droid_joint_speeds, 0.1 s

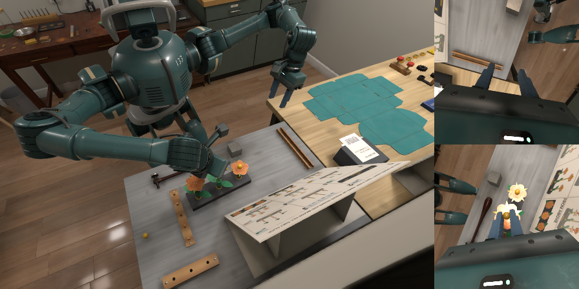R joints 118 30 -113 81 -36 73 -69, 488 -59 180, -16 50 -85, 95 32 1, 14. L joints 132 59 -115 103 -59 91 -59, 419 272 191, -2 -18 -98, -99 17 -1, 50. Torso joints 287. Base. Camera 749 -252 694, -49 36 -79, 62 78 -2

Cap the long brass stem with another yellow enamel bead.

[0.01, 0.01, 0.00, 0.01, 0.00, -0.01, 0.01, 0.75, 0.01, 0.01, 0.00, 0.01, 0.00, 0.00, 0.00, 0.54, 0.000, 0.000, 0.000, 0.00]
